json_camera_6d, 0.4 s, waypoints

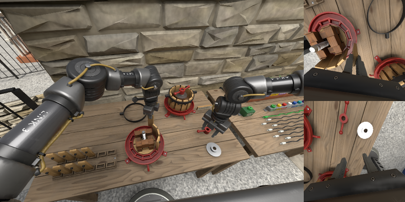R 306 163 622, -1 69 72, 65 55 -52, 50. L -6 90 696, 0 69 73, 34 -69 65, 11. Base. Camera 775, 0 -69 -73
{"right": {"position": [0.306, 0.163, 0.622], "rotation": [0.760, -0.467, 0.452, 0.650, 0.552, -0.523], "gripper": 0.050}, "left": {"position": [-0.006, 0.090, 0.696], "rotation": [-0.942, -0.243, 0.231, 0.335, -0.686, 0.645], "gripper": 0.011}, "base": [0.000, 0.000, 0.000]}

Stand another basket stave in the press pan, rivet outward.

{"right": {"position": [0.306, 0.163, 0.622], "rotation": [0.760, -0.467, 0.452, 0.650, 0.552, -0.523], "gripper": 0.050}, "left": {"position": [-0.017, 0.114, 0.684], "rotation": [-0.942, -0.243, 0.232, 0.336, -0.686, 0.646], "gripper": 0.000}, "base": [0.000, 0.000, 0.000]}
